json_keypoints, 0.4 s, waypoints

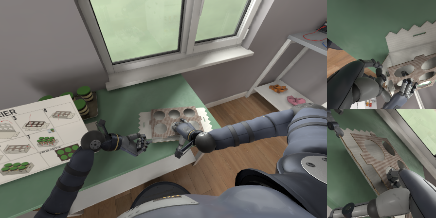R 374 -173 751, 11 -5 -99, 96 27 9, 96, tips 81 -14 103, 22 95 122, 4 99 126, -12 94 122, -32 122 86. L 370 -17 851, 20 -98 -4, 22 1 97, 0, tips 33 -78 95, 29 -109 121, 6 -40 64, -10 -38 59, -22 -37 55. Head -14 53. Camera 120 -16 1365, 59 -15 -79, -24 -97 0
{"right": {"points": [360.6, -166.7, 870.1, 318.3, -188.4, 745.6, 429.4, -156.9, 756.3], "thumb": [80.6, -14.0, 102.7], "index": [21.7, 95.0, 121.5], "middle": [4.0, 99.5, 125.6], "ring": [-12.1, 93.8, 121.6], "little": [-32.3, 122.1, 86.4]}, "left": {"points": [346.9, 100.9, 856.0, 372.5, -16.6, 861.1, 368.0, -16.7, 841.6], "thumb": [32.8, -77.9, 94.8], "index": [29.2, -109.1, 121.4], "middle": [5.5, -40.4, 63.9], "ring": [-10.0, -38.0, 58.9], "little": [-22.2, -37.3, 55.0]}, "head": [-0.242, 0.919]}

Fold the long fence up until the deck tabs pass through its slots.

{"right": {"points": [364.2, -167.4, 858.4, 330.1, -185.8, 737.2, 411.3, -162.4, 740.3], "thumb": [62.4, 30.8, 117.8], "index": [21.9, 94.6, 122.0], "middle": [5.3, 99.6, 125.1], "ring": [-13.9, 94.7, 121.6], "little": [-46.9, 126.8, 79.4]}, "left": {"points": [348.1, 96.3, 855.7, 373.5, -21.2, 863.5, 369.0, -21.7, 844.0], "thumb": [33.2, -77.6, 95.3], "index": [26.4, -99.8, 124.4], "middle": [5.5, -40.4, 63.8], "ring": [-10.0, -38.1, 58.8], "little": [-22.0, -37.3, 55.0]}}
